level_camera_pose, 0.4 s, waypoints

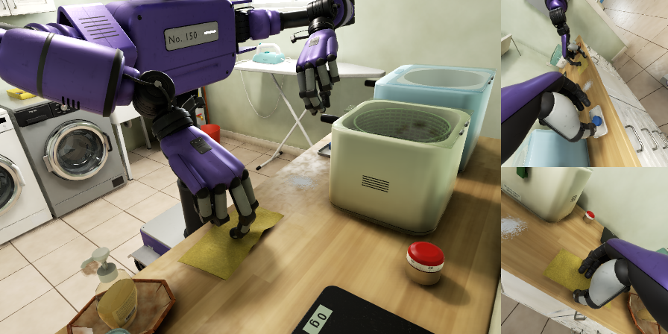R -95 488 654, 0 100 0, 78 0 -63, 53, tips 26 42 218, 42 123 220, 11 121 219, -17 70 115, -37 68 104. L 219 368 1126, 24 95 -20, 51 5 86, 56, tips 26 -41 218, 41 -122 220, 11 -123 219, -17 -70 116, -37 -68 105. Camera 515, -3 47 88, 100 7 0
R476622414500600500578500437053t500500500i500500500m500500500r500500500l500500500 L555592532524595480551505586056t500500500i500500500m500500500r500500500l500500500

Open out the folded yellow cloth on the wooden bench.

R476623414499600500578501437050t500503500i500494500m500498500r500500499 L555592531524595480551505586055
